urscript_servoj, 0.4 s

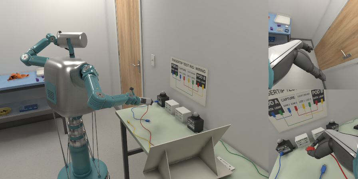R joints -57 57 38 125 5 -25 131, 399 -472 145, 70 43 -57, 52 -85 0, 4, tips 16 34 124, 15 62 125, 7 45 64. L joints 92 133 -40 131 -71 72 -74, 280 458 484, 72 -46 -52, -33 -88 33, 96, tips 15 12 123, 21 -106 124, 4 -106 125. Torso joints 335. Base. Camera -715 -1604 849, 61 71 -35, 75 -66 -4
servoj([-0.9909, 0.9931, 0.6568, 2.1768, 0.0958, -0.4379, 2.2858]) # right
rq_move(244) # right
set_thumb([0.016, 0.034, 0.124]) # right
set_index([0.015, 0.062, 0.125]) # right
set_middle([0.007, 0.045, 0.064]) # right
servoj([1.6130, 2.3177, -0.7014, 2.2932, -1.2429, 1.2631, -1.2864]) # left
rq_move(0) # left
set_thumb([0.015, 0.012, 0.123]) # left
set_index([0.021, -0.106, 0.124]) # left
set_middle([0.004, -0.106, 0.125]) # left
set_torso([0.335])
set_base([0.000, 0.000, 0.0000])

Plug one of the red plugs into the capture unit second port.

servoj([-0.4693, 0.8860, 0.2500, 2.1286, -0.1006, -0.8651, 2.3540]) # right
rq_move(255) # right
set_thumb([0.019, 0.063, 0.111]) # right
set_index([0.021, 0.033, 0.111]) # right
set_middle([0.007, 0.045, 0.062]) # right
servoj([1.6141, 2.3183, -0.7046, 2.2948, -1.2443, 1.2615, -1.2863]) # left
